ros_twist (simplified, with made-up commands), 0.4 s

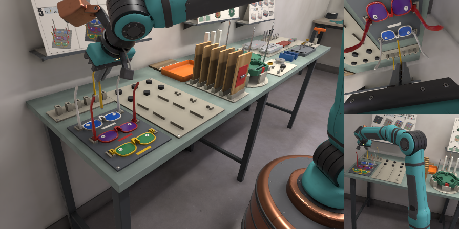R 875 49 922, 47 -40 -79, 65 76 0, 4. Camera 669 657 1173, 0 -86 -51, -100 -4 6

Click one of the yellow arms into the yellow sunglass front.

twist: {linear: {x: -0.104, y: 0.229, z: -0.020}, angular: {x: 0.01, y: 0.00, z: 0.00}}
gripper: {position: 0.000}
